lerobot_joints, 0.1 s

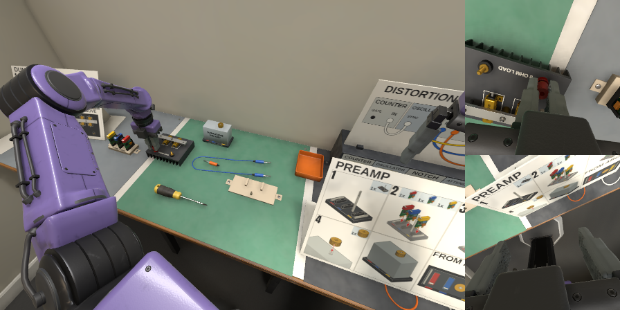R joints 146 23 59 83 101 117 -172, 477 -107 385, 0 0 -100, 0 -100 0, 94. L joints 149 55 -23 74 -16 -65 -171, 408 658 63, 0 0 -100, -40 92 0, 15. Torso joints 727. Base. Head 36 46. Camera 115 47 623, 56 41 -72, 59 -81 0
{"right_j1.pos": 146.2, "right_j2.pos": 23.0, "right_j3.pos": 58.7, "right_j4.pos": 82.5, "right_j5.pos": 100.6, "right_j6.pos": 116.7, "right_j7.pos": -172.0, "right_grip.pos": 100, "left_j1.pos": 149.2, "left_j2.pos": 54.5, "left_j3.pos": -22.6, "left_j4.pos": 73.9, "left_j5.pos": -16.0, "left_j6.pos": -64.5, "left_j7.pos": -171.2, "left_grip.pos": 16, "t1.pos": 727.2, "forward.pos": 0.0, "left.pos": 0.0, "turn_left.pos": 0.0, "pan.pos": 35.9, "tilt.pos": 45.8}

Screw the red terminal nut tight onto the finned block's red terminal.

{"right_j1.pos": 146.1, "right_j2.pos": 22.9, "right_j3.pos": 58.7, "right_j4.pos": 82.4, "right_j5.pos": 100.6, "right_j6.pos": 116.7, "right_j7.pos": -172.0, "right_grip.pos": 100, "left_j1.pos": 148.9, "left_j2.pos": 54.5, "left_j3.pos": -22.5, "left_j4.pos": 73.8, "left_j5.pos": -15.8, "left_j6.pos": -64.4, "left_j7.pos": -170.8, "left_grip.pos": 28, "t1.pos": 727.2, "forward.pos": 0.0, "left.pos": 0.0, "turn_left.pos": 0.0, "pan.pos": 35.9, "tilt.pos": 45.8}
